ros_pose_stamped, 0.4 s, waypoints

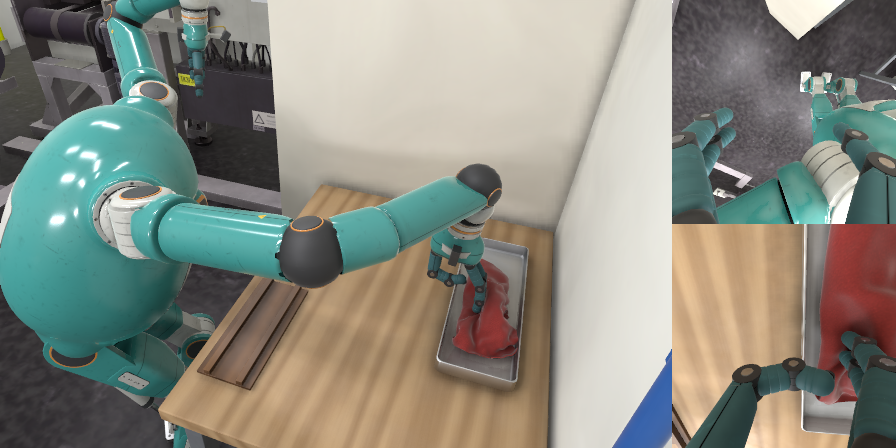R 580 -355 926, -9 6 -99, 82 -57 -10, 26, tips 0 26 100, 12 69 147, -12 69 147. L 197 328 1101, -10 -1 -99, -1 -100 1, 106, tips 0 62 145, 12 -61 146, -12 -61 146. Base. Camera 209 -950 1583, 21 77 -60, 97 -26 1
right_pose: {position: {x: 0.5802, y: -0.3550, z: 0.9259}, orientation: {x: -0.886, y: -0.461, z: 0.024, w: 0.047}}
right_gripper: {position: 0.0257}
right_thumb: {thumb_x: 0.0000, thumb_y: 0.0260, thumb_z: 0.1002}
right_index: {index_x: 0.0115, index_y: 0.0686, index_z: 0.1468}
right_middle: {middle_x: -0.0115, middle_y: 0.0689, middle_z: 0.1470}
left_pose: {position: {x: 0.1970, y: 0.3275, z: 1.1014}, orientation: {x: 0.999, y: -0.004, z: -0.050, w: 0.005}}
left_gripper: {position: 0.1065}
left_thumb: {thumb_x: 0.0000, thumb_y: 0.0622, thumb_z: 0.1453}
left_index: {index_x: 0.0115, index_y: -0.0615, index_z: 0.1461}
left_middle: {middle_x: -0.0115, middle_y: -0.0613, middle_z: 0.1463}
base: {forward: 0.0000, left: 0.0000, turn_left: 0.000}

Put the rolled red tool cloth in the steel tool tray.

right_pose: {position: {x: 0.5974, y: -0.3675, z: 0.9256}, orientation: {x: -0.885, y: -0.462, z: 0.023, w: 0.046}}
right_gripper: {position: 0.0250}
right_thumb: {thumb_x: 0.0000, thumb_y: 0.0263, thumb_z: 0.1000}
right_index: {index_x: 0.0115, index_y: 0.0678, index_z: 0.1472}
right_middle: {middle_x: -0.0115, middle_y: 0.0686, middle_z: 0.1471}
left_pose: {position: {x: 0.1971, y: 0.3275, z: 1.1010}, orientation: {x: 0.999, y: -0.004, z: -0.050, w: 0.005}}
left_gripper: {position: 0.1069}
left_thumb: {thumb_x: 0.0000, thumb_y: 0.0629, thumb_z: 0.1451}
left_index: {index_x: 0.0115, index_y: -0.0609, index_z: 0.1465}
left_middle: {middle_x: -0.0115, middle_y: -0.0613, middle_z: 0.1462}
base: {forward: 0.0000, left: 0.0001, turn_left: 0.000}
